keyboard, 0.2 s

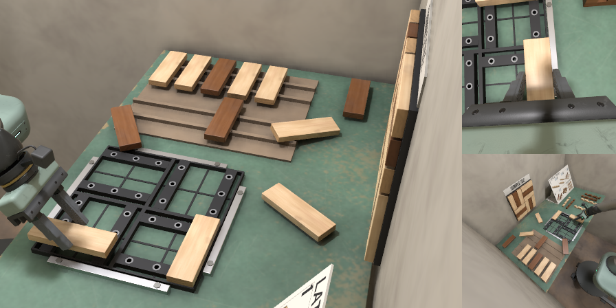R -272 711 660, 54 83 -16, -29 0 -96, 45. Camera 765, 0 64 77, 100 1 0

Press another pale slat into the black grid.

> d1 f3 x10
